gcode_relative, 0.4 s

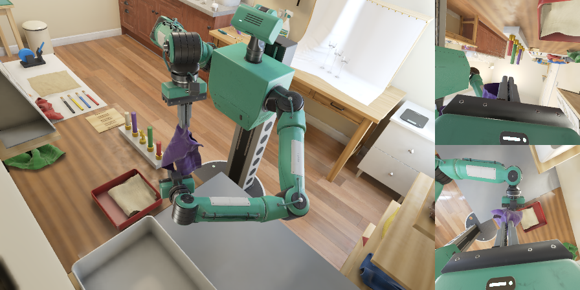R 587 188 1249, 4 14 -99, 97 -25 0, 4. L 584 131 992, -42 -88 -24, 90 -43 -1, 2. Base. Camera 988 639 1727, -58 -46 -67, -71 69 14

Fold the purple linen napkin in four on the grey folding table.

T1 G91 G1 X0.1 Y-22.3 Z0.2 A-0.9 B0.6 C-8.5 S6.6
T2 G91 G1 X19.2 Y45.5 Z51.7 A4.4 B-2.0 C6.4 S0.0
